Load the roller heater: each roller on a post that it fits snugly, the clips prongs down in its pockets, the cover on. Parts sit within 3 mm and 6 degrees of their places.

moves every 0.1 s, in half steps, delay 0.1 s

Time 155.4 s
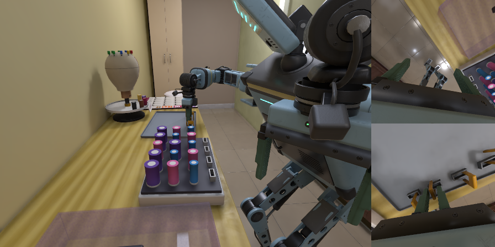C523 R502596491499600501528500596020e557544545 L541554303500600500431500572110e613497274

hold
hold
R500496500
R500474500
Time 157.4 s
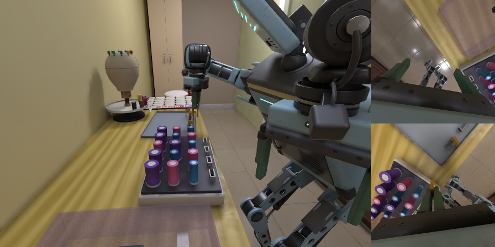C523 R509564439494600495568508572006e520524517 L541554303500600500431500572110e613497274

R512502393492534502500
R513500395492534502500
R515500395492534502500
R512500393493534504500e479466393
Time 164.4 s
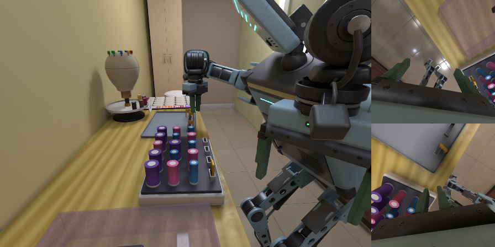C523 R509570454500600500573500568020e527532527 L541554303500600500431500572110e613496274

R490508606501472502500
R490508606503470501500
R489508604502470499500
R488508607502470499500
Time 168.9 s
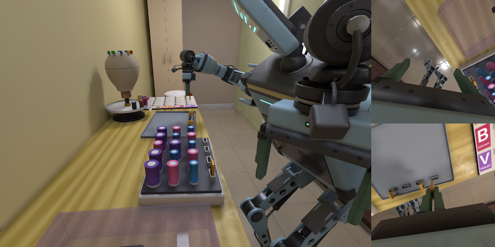C523 R502567526499600500514500599006e570545547 L541554303500600500431500572110e613498274

R513480401496518501500e470482493
R513496395494526502500
R513502395494530500500
R512502393494532500500
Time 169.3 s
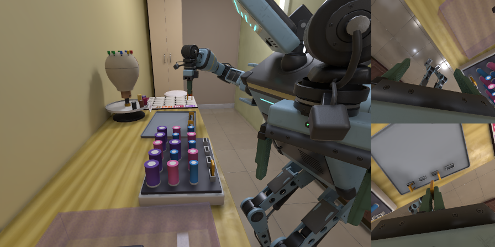C523 R505563504498600499529502596006e563542546 L541554303500600500431500572110e613497274

R511502391494532502500
R512502393492532502500
R513502395492532502500
R513502395492532502500
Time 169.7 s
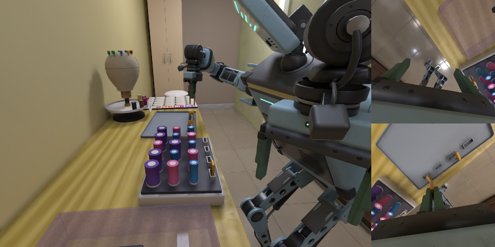C523 R507563481495600495552507585006e551540542 L541554303500600500431500572110e613497274

R512502393492532501500
R513500395494534500500e421482450
R513500395494534502500e421478443
R513500395494532502500e421474431
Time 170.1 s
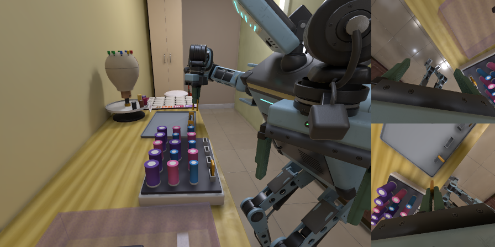C523 R510563457493599492571511570006e534537533 L541554303500600500431500572110e613497274

R511500396492532502500e426476425
R511500396492534502500e429476416
R513500395494534502500e433472408
R511500396494532502500e442470403
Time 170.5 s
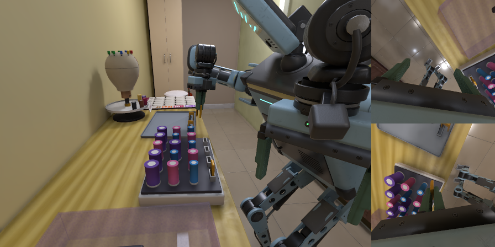C523 R513563434488599490586515549006e517531516 L541554303500600500431500572110e613497274

R511500398494532502500e451472400
R513500397492534502500e460472395
R511500396492534502500e468474395
R511500396494532502500e476476392
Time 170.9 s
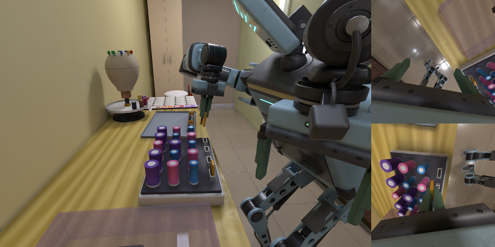C523 R515563411484598489595518526006e505525493 L541554303500600500431500572110e613497274

R511504398494530502500e487474393
R512510400495528504500e494480395
R511534415495522504500
R508558434496514501500
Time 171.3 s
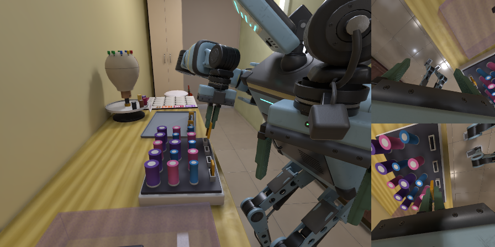C523 R518565388480598490598520504006e502519468 L541554303500600500431500572110e613497274

R504562465497508499500
R501550489
R500530500
R500514500
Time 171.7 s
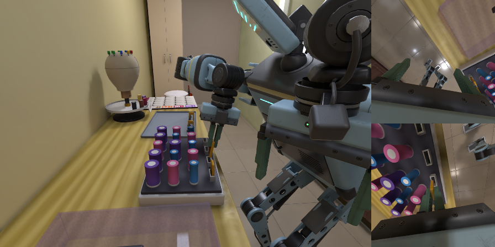C523 R519577381480597490598520498006e501525458 L541554303500600500431500572110e613497274

hold
hold
hold
R500502500501500502500
R500506500
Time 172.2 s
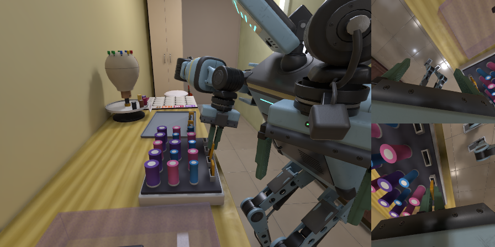C523 R519578381480597490598520498006e500526458 L541554303500600500431500572110e613497274

R500510500501500502500
R500510500
R500510500
R501508504
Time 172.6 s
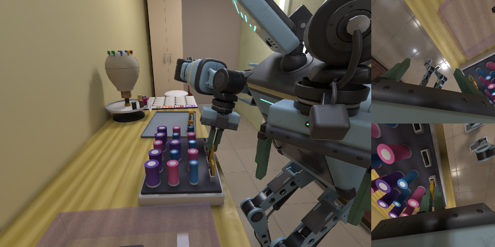C523 R519580381479597490598521498006e500526458 L541554303500600500431500572110e613497274

R504506507
R505506509503500497500
R502508506505500490500
R500508500508500485500
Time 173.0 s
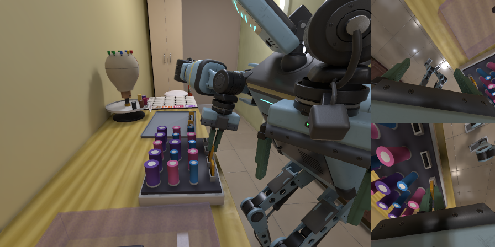C523 R519581382479597490598521498006e500527458 L541554303500600500431500572110e613497274

R499510498510500484500
R499510498508500485500
R499510498506500486500
R499508498506500486500
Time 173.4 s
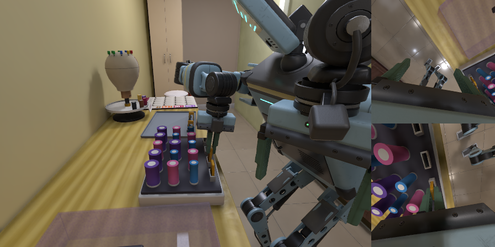C523 R518582382489599496599510499006e500529457 L541554303500600500431500572110e613497274

R499508498505500488500
R499510498504500492500
R499510498503500495500
R499510498503500495500
